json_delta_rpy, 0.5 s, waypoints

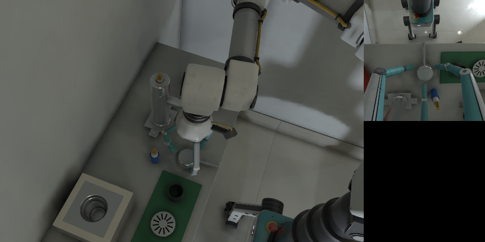R 437 -12 32, 2 3 -100, 55 83 3, 65, tips 0 -39 200, 34 20 200, -34 19 200. Base. Camera 369 355 840, 13 -49 -86, -95 -31 4

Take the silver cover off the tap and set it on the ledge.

{"arm": {"position": {"x": 39.8, "y": -34.2, "z": 161.9}, "rotation": {"roll": -0.8, "pitch": 1.0, "yaw": -26.6}, "grip": 0.38, "thumb": {"thumb_x": 0.0, "thumb_y": -0.3, "thumb_z": 0.0}, "index": {"index_x": 0.3, "index_y": 0.3, "index_z": 0.1}, "middle": {"middle_x": -0.1, "middle_y": 0.0, "middle_z": 0.2}}, "base": {"forward": 0.1, "left": 0.0, "turn_left": 0.0}}
